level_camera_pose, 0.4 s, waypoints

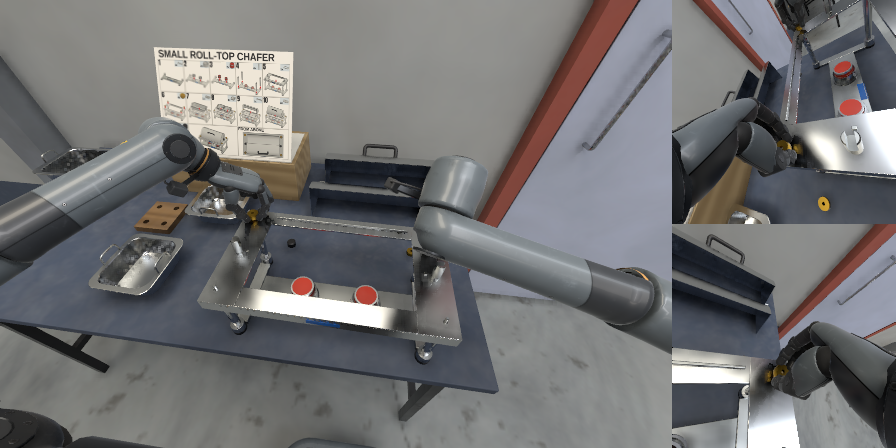R 211 411 383, 1 100 2, 62 -2 79, 16, tips 17 30 124, 25 62 125, 6 64 125, -14 43 56. L -191 416 439, -2 100 0, -93 -2 -37, 13, tips 19 -33 122, 25 -60 123, 6 -65 123, -14 -42 57. Base. Camera 603, 0 71 70, 100 0 0
R553603346501600502562498579016t500500500i500500500m500500500r500500500 L452604360498600500407498463013t500500500i500500500m500500500r500500500 B500500500

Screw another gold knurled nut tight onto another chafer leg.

R553603346501600501562498578001t507525491i499488496m500486493 L452606360498600499405497470000t501475490i499509497m500511496r500501501
